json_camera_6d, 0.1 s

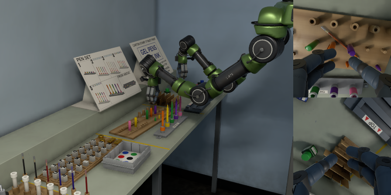R 223 -136 2168, 0 95 30, 30 29 -91, 14, tips 0 -16 146, 12 15 147, -12 16 147. L 39 15 1921, -2 95 31, 50 -26 82, 20, tips 0 19 146, 12 -18 147, -12 -18 147. Base. Camera 1545, 0 -95 -30
{"right": {"position": [0.223, -0.136, 2.168], "rotation": [0.953, -0.095, 0.288, 0.303, 0.287, -0.909], "gripper": 0.014, "thumb": [0.000, -0.016, 0.146], "index": [0.012, 0.015, 0.147], "middle": [-0.012, 0.016, 0.147]}, "left": {"position": [0.039, 0.015, 1.921], "rotation": [-0.864, -0.169, 0.475, 0.504, -0.256, 0.825], "gripper": 0.020, "thumb": [0.000, 0.019, 0.146], "index": [0.012, -0.018, 0.147], "middle": [-0.012, -0.018, 0.147]}, "base": [0.000, 0.000, 0.000]}

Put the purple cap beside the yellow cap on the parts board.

{"right": {"position": [0.223, -0.136, 2.168], "rotation": [0.953, -0.094, 0.289, 0.304, 0.287, -0.909], "gripper": 0.015, "thumb": [0.000, -0.016, 0.146], "index": [0.012, 0.015, 0.147], "middle": [-0.012, 0.015, 0.147]}, "left": {"position": [0.052, 0.020, 1.946], "rotation": [-0.848, -0.155, 0.507, 0.530, -0.255, 0.809], "gripper": 0.021, "thumb": [0.000, 0.020, 0.146], "index": [0.012, -0.018, 0.147], "middle": [-0.012, -0.018, 0.147]}, "base": [0.000, 0.000, 0.000]}
